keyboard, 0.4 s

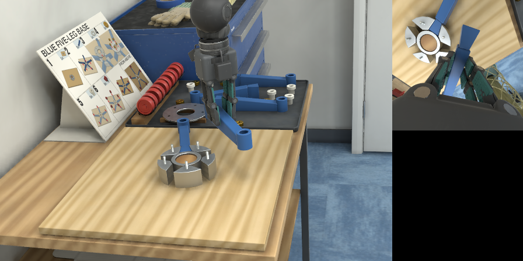R 6 504 1179, 1 100 1, 94 -1 35, 25. Base. Camera 657, -4 42 91, 99 10 0

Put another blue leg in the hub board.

> a16 f24 s88 q16 x25
